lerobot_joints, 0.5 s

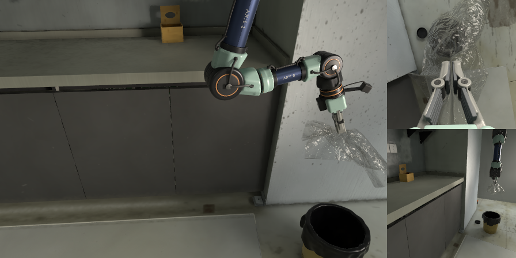R joints 83 -22 123 -8 -77 -163, 5 -299 776, -8 -41 -91, -98 18 1, 2. Torso joints 267. Base. Camera -738 213 1269, 84 -3 -54, -4 -100 -1
{"j1.pos": 83.2, "j2.pos": -22.2, "j3.pos": 122.9, "j4.pos": -7.7, "j5.pos": -77.2, "j6.pos": -162.7, "grip.pos": 3, "t1.pos": 267.1, "forward.pos": 0.0, "left.pos": 0.0, "turn_left.pos": 0.0}

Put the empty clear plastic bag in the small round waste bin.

{"j1.pos": 83.2, "j2.pos": -22.2, "j3.pos": 123.6, "j4.pos": -7.6, "j5.pos": -77.9, "j6.pos": -162.8, "grip.pos": 6, "t1.pos": 215.8, "forward.pos": 0.0, "left.pos": 0.1, "turn_left.pos": 0.0}
